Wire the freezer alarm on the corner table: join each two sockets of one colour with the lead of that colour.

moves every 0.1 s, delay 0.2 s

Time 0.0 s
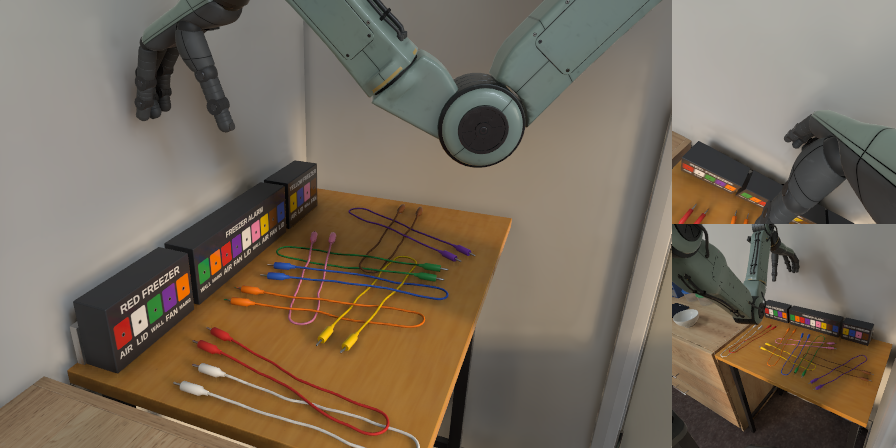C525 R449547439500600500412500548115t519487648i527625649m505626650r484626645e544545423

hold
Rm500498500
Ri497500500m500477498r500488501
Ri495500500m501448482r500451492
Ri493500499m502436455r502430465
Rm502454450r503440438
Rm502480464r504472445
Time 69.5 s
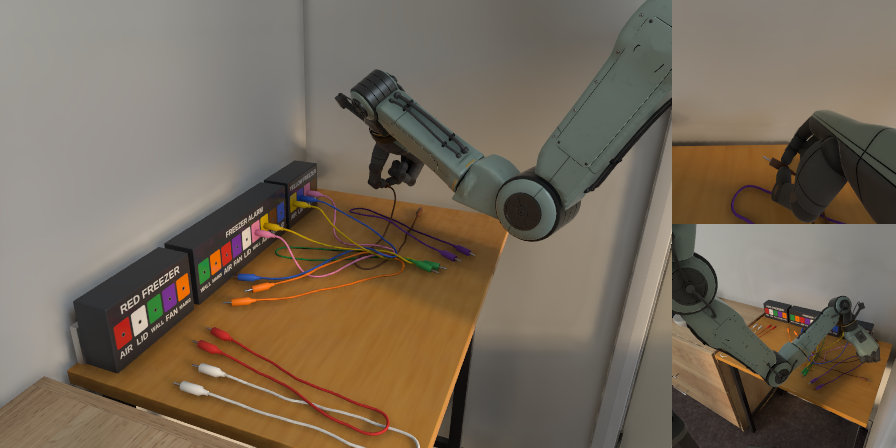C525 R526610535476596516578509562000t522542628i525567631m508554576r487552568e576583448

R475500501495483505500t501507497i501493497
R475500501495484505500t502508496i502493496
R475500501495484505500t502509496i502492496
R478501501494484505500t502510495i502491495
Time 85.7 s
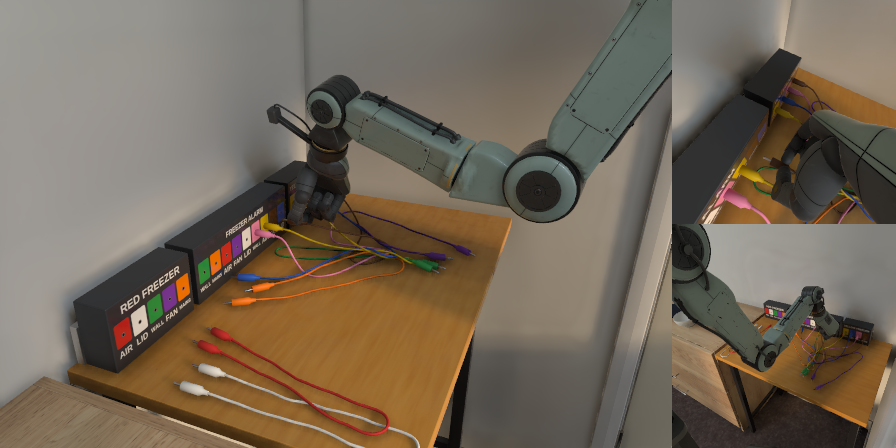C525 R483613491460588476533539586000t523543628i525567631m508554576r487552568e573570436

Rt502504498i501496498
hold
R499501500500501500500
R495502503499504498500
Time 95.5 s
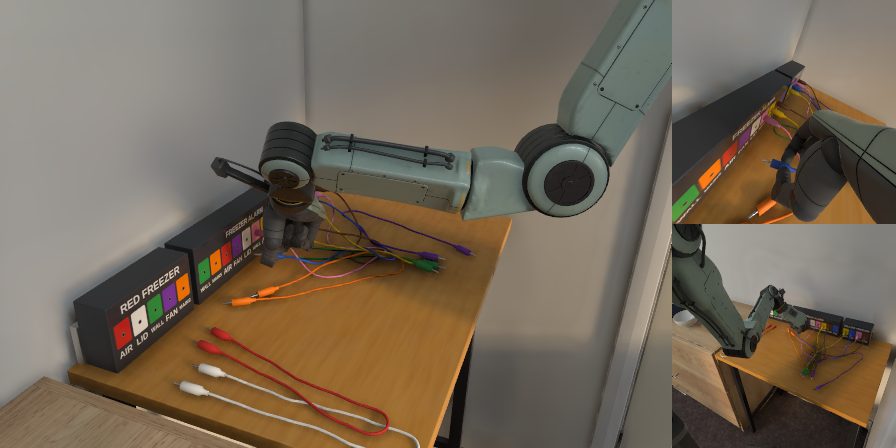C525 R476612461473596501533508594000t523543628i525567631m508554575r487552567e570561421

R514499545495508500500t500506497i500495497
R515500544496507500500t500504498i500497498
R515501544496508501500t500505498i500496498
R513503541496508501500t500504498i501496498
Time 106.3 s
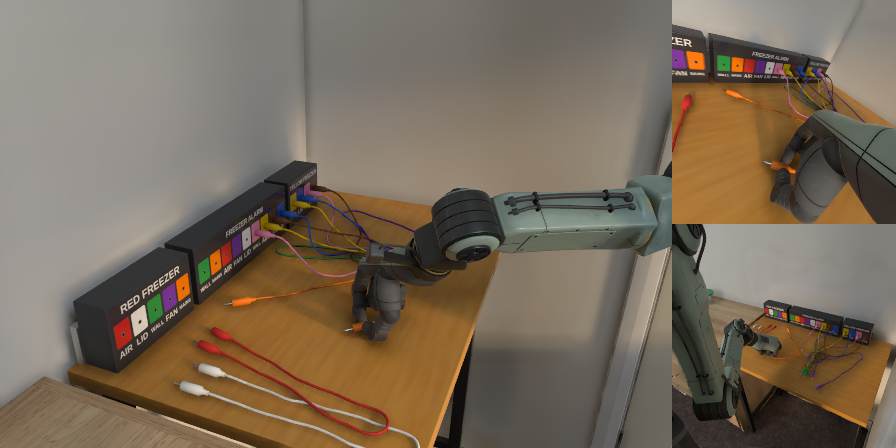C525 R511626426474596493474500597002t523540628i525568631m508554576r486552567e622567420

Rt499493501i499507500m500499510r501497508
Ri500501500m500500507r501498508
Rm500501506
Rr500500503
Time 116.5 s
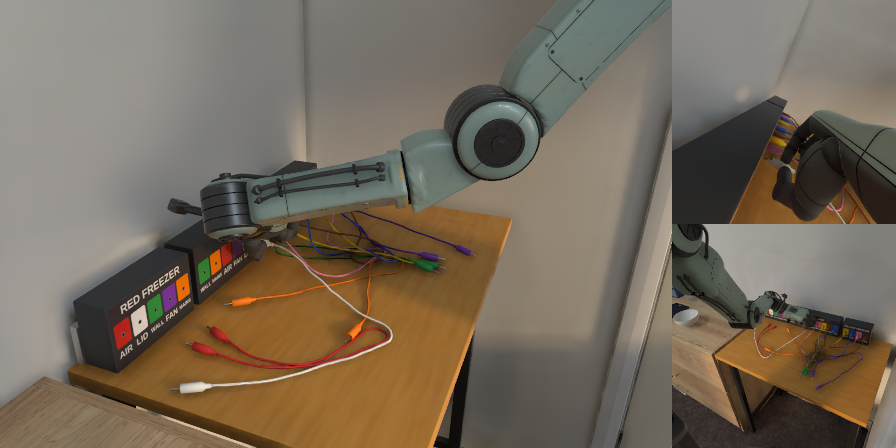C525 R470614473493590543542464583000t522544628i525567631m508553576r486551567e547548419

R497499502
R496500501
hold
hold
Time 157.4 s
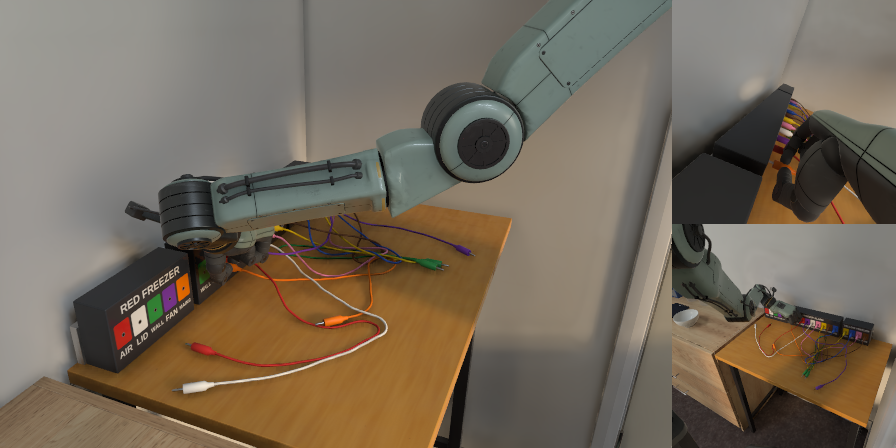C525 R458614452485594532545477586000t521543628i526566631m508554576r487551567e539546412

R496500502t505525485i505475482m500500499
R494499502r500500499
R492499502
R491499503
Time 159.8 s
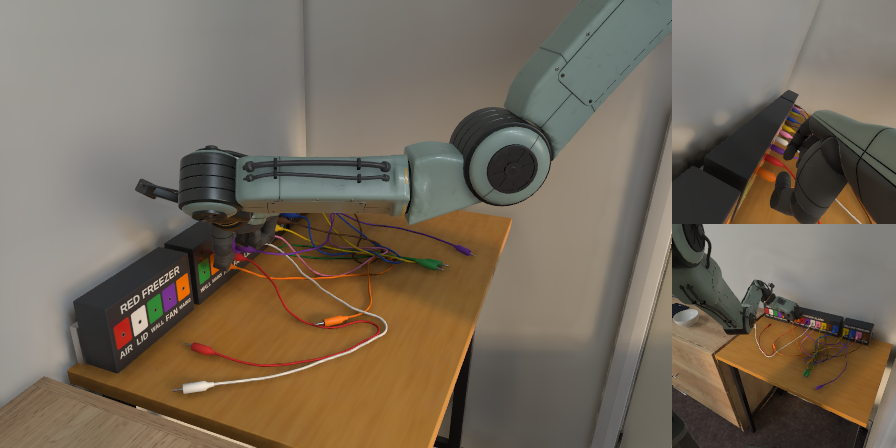C525 R461607452481594527535480592009t521536628i523577631m508552585r487550575e551555413

R524501505499482500500
R526501506499481499500
R528501507499480499500
R531502507498478499500
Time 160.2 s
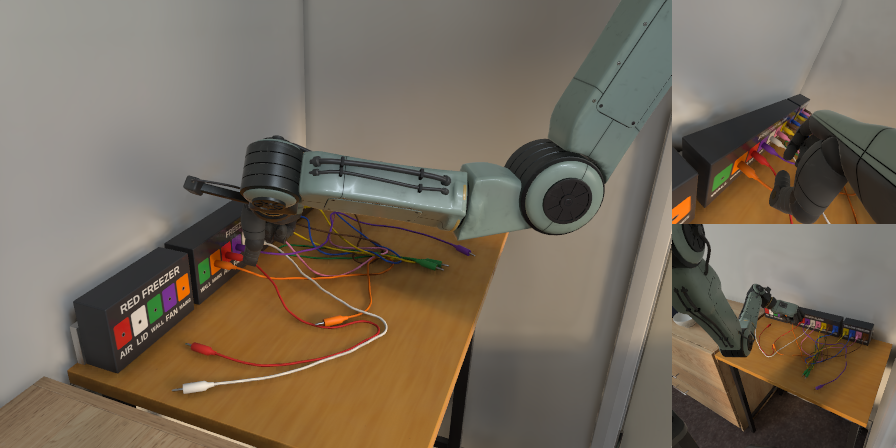C525 R470606453476595520512482598009t522537629i523577631m508553589r487549579e570565415

R533502507498476499500
R534501508498475500500
R533502507498475499500
R532502507498476499500
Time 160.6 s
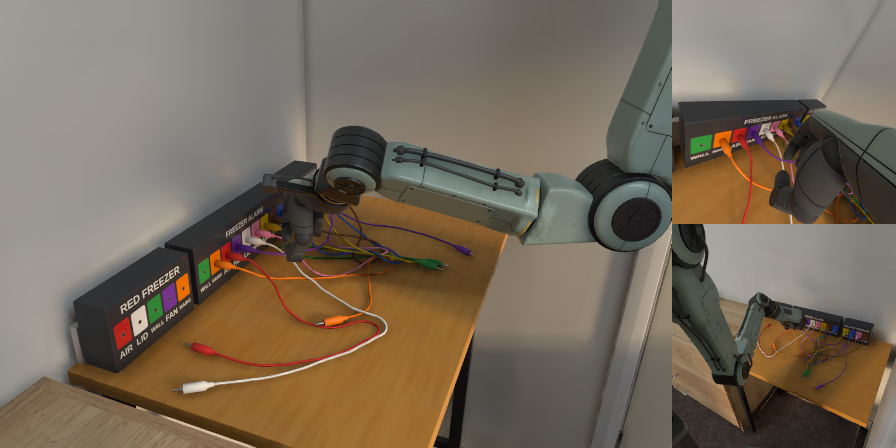C525 R483607456473596509478485596009t522537629i523577631m508553589r487549579e594572418

R529502507499478499500
R526501506499480498500
R525501505499481498500
R525502505499481498500
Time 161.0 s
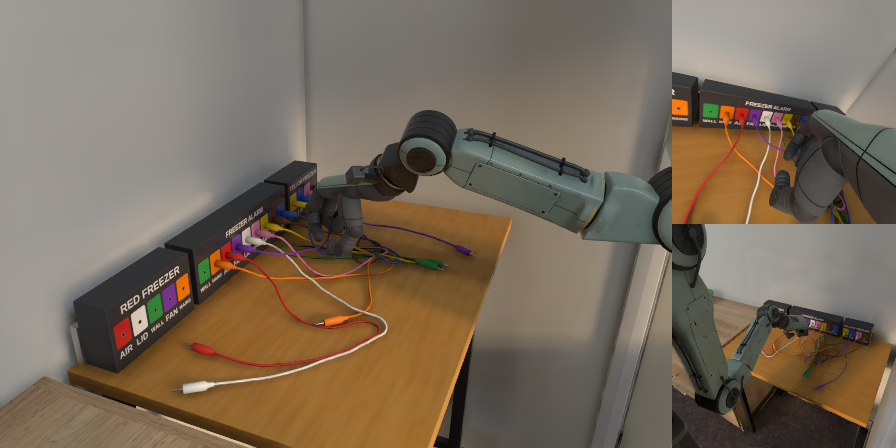C525 R497607458473596496444488582009t522537629i523577631m508553589r487549579e614573415

R525502505499481498500
R525501505499481498500
R525501505499481498500
R526501505499480498500
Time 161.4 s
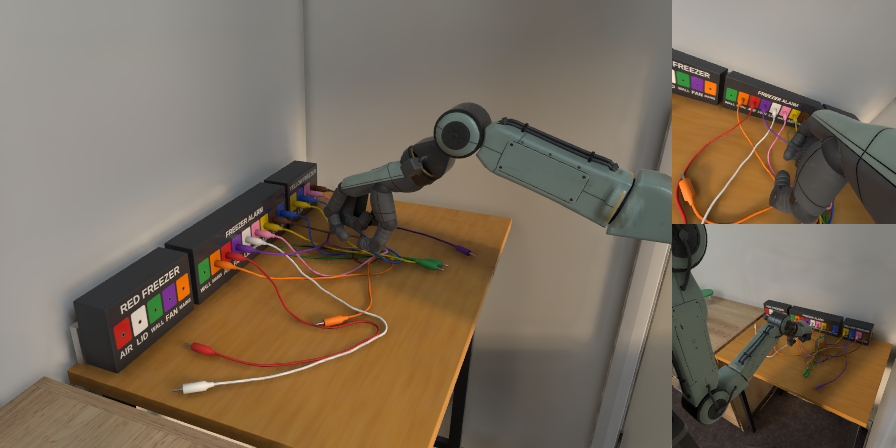C525 R509607460478597487423491563009t522537629i523577631m508553589r487549579e620572410

R528502505500477498500
R530502505500476497500
R531501506500473497500
R531501506500469497500
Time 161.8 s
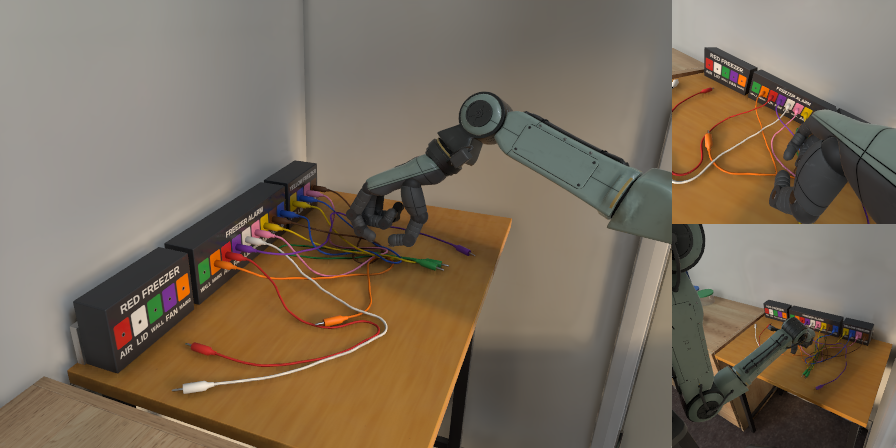C525 R521608462485597481407492535009t522537629i523577631m508553589r487549579e618572407

R534507506500471496500
R538515507500476495500
R536518506500482496500
R527518504500489496500
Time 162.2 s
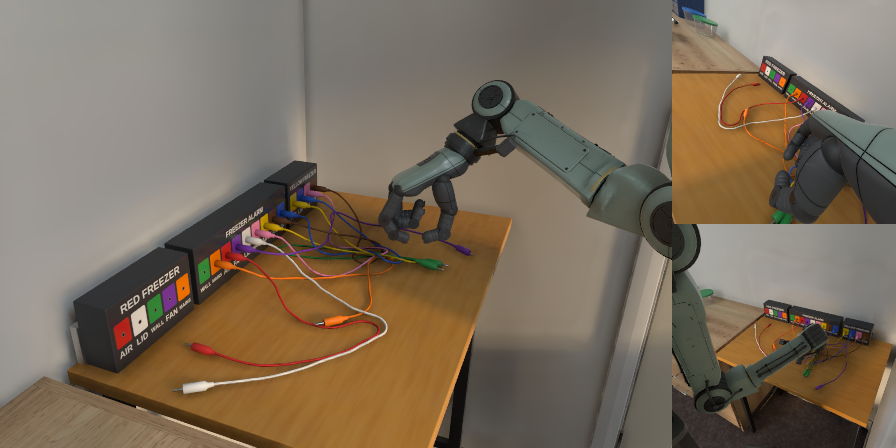C525 R536609465497598479400495494009t522537629i523577631m508553589r487549579e611573412

R516514502500494497500
hold
R501501500
hold
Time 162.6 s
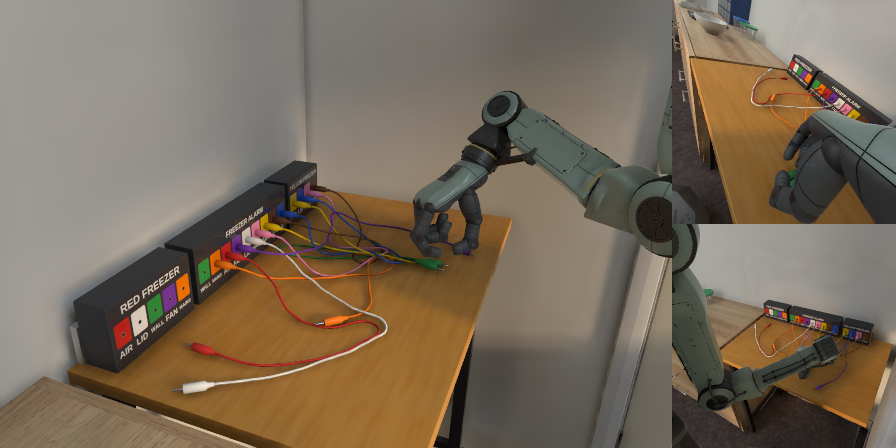C525 R548616467504598479403498475009t522537629i523577631m508553589r487549579e610573414

hold
R499510500500500499500
R498519500
R496520500
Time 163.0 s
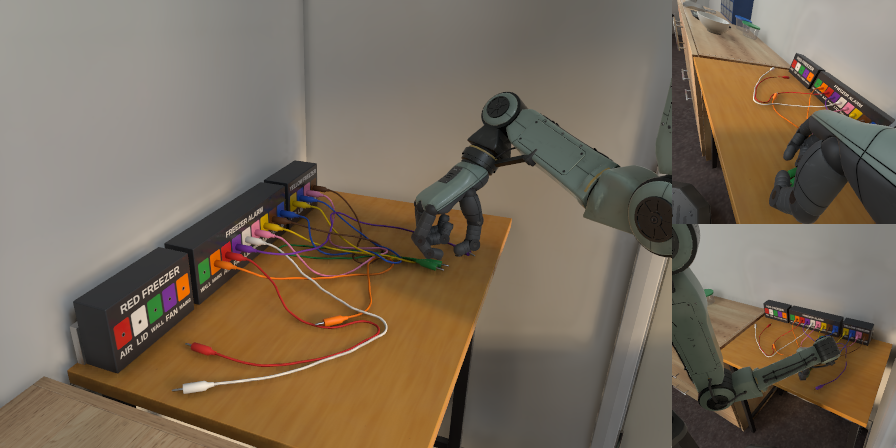C525 R548617467505598480403499475009t522537629i523577631m508553589r487549579e609573414

R494516500
R492509502
R490504503
R489501502
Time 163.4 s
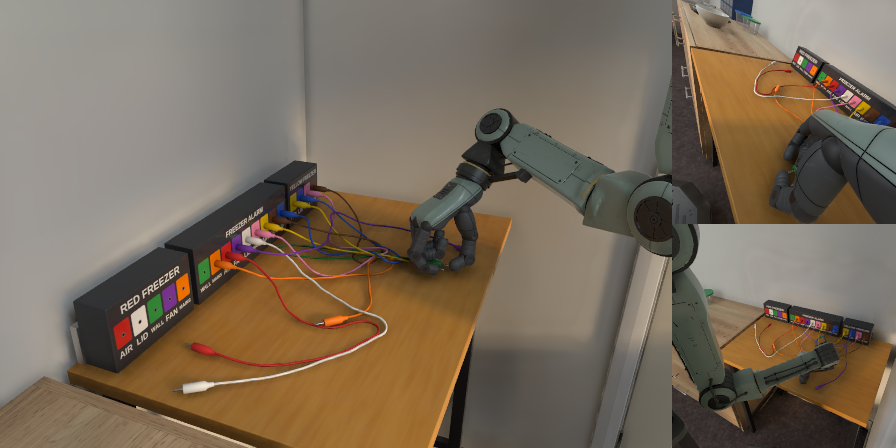C525 R547625467506598479403500474009t522537629i523577631m508553589r487549579e609573414

R490501499
R491501495
R491501491t500499501
R490501490
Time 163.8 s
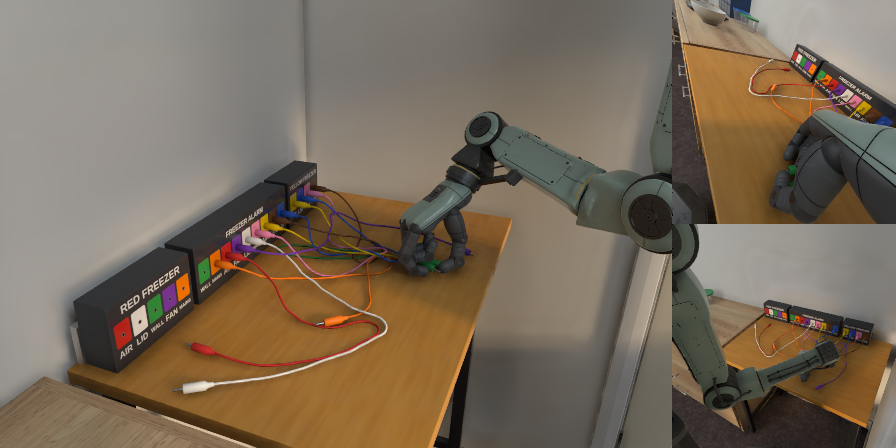C525 R542625467506598479403500474008t522537628i524576630m508553589r487549579e608573417

R489501490i500500501
R488501492
R487501494
R488501496
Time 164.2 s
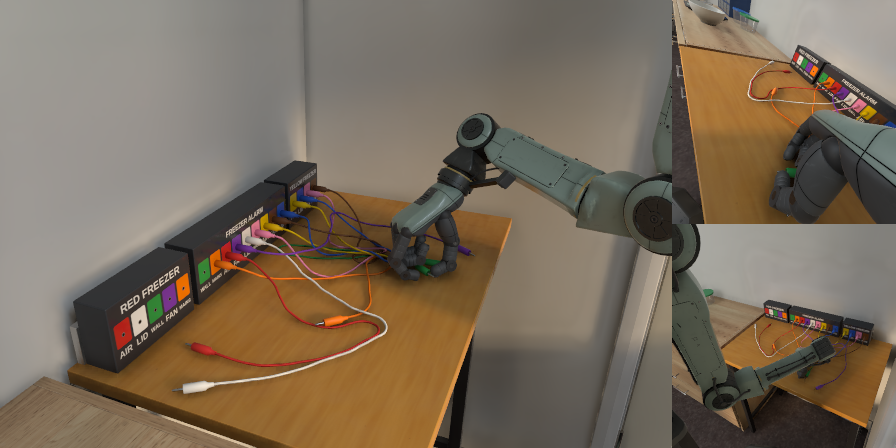C525 R538625464506598480403500474009t522536628i523576630m508553589r487549579e609573416

R492500498
R498495500499501500500
R504490504497502499500i500501500
R507489514495503499500
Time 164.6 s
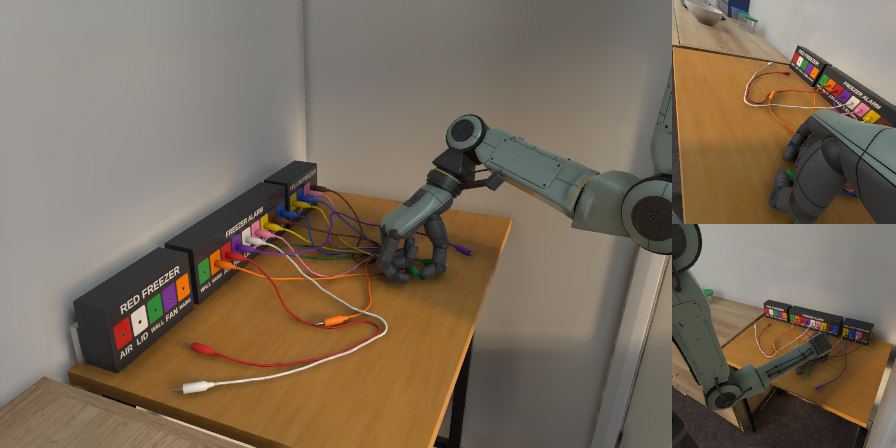C525 R533625462506598480403501474009t522536629i524576631m508553589r487549579e608573417

R508493522495502499500
R505497516
R501499505
hold
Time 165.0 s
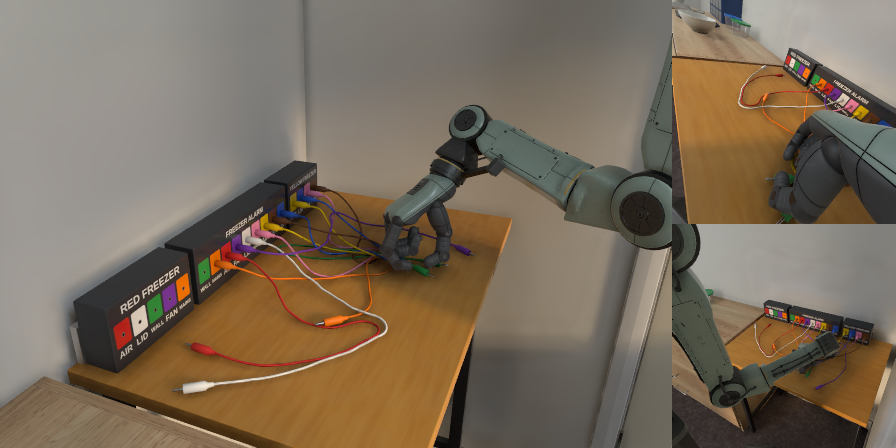C525 R536621467506596474403500478010t522536629i524576631m508553589r487549579e606573421

hold
hold
hold
R506503497500496500500
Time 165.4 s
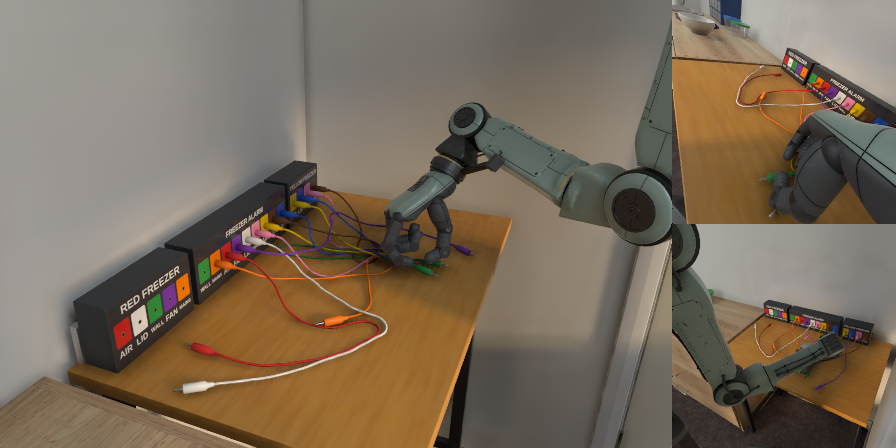C525 R536621468507596473403500478010t522536629i524576631m508553589r487549579e605573422

R512506493500491500500
R510509493500490500500
R503510496500491500500
R496507497500491500500
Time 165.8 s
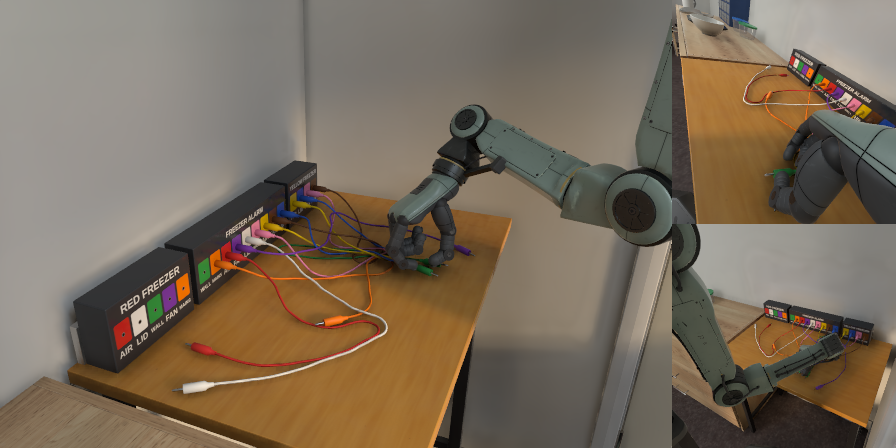C525 R539622467508596474404500471010t522536629i524577631m508553589r487549579e605573422

R491503497499491500500
R488501497500491500500t500501500
R487501497500491500500t499501500
R488501497500493500500
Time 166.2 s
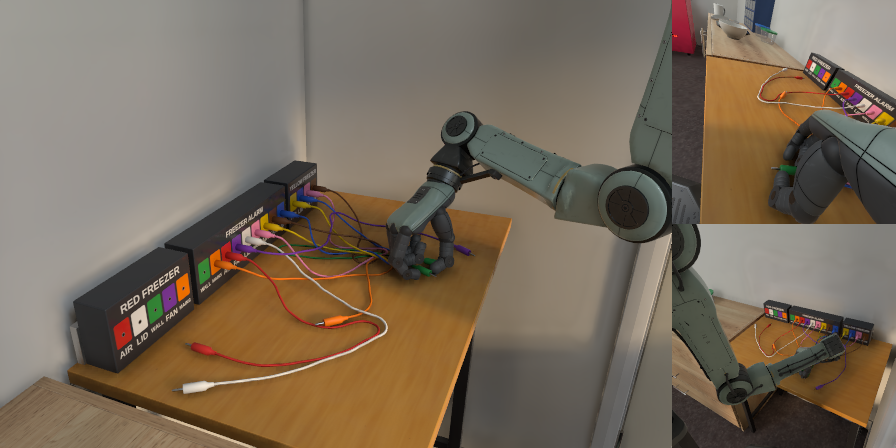C525 R538625465512596475409500458010t523536629i524576631m508553589r487549579e603573425

R490501499500495500500
R494501499t499500500
hold
hold
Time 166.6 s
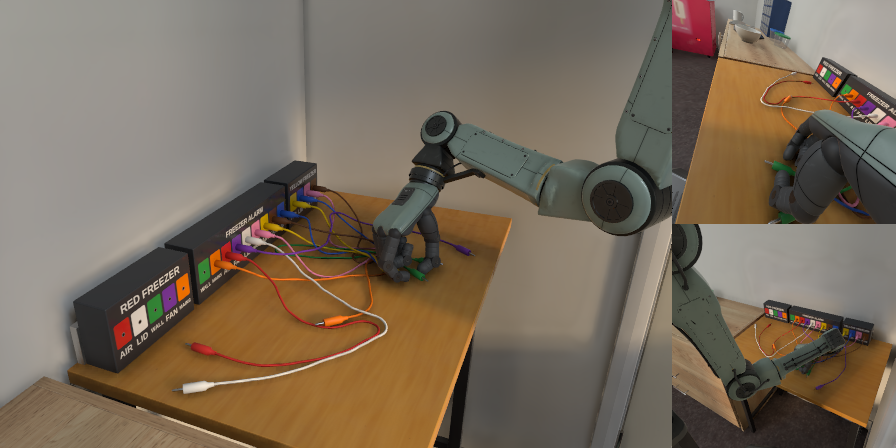C525 R533625464515596477415501448009t523537629i524576630m508553589r487549579e599572429

Ri499500500
Rt500501500i500498500
Rt500504500i500495500
R500502501
Ri501495500
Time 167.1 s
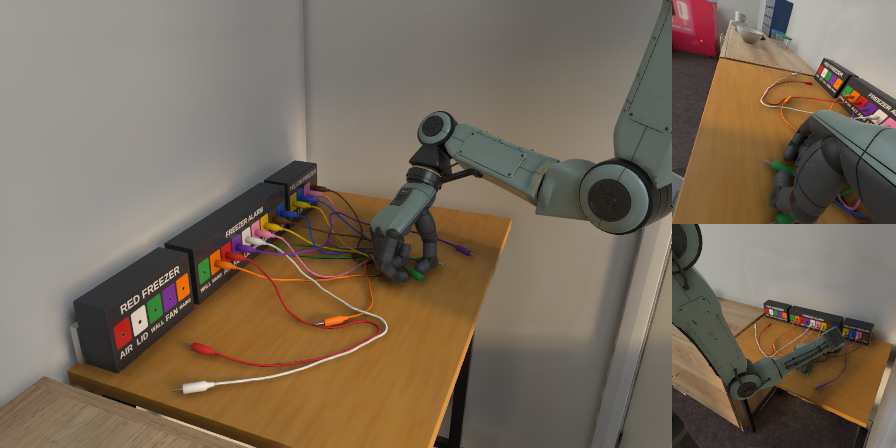C525 R533625464515596477415500448008t522537628i524576630m508553589r487549579e599572429

Ri501496500
R500502500i501496500
Rt499502501i500496501
Rt499500500i500499500
